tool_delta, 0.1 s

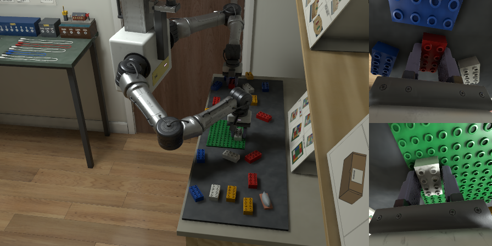R 195 1085 1444, 0 100 0, -98 0 18, 39. L 208 1090 1882, 0 100 0, 98 0 -20, 30. Base. Camera 1119, -2 58 82, 100 3 0

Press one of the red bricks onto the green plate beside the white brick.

R500500500500500500506 L500500500500500500491 B500500500
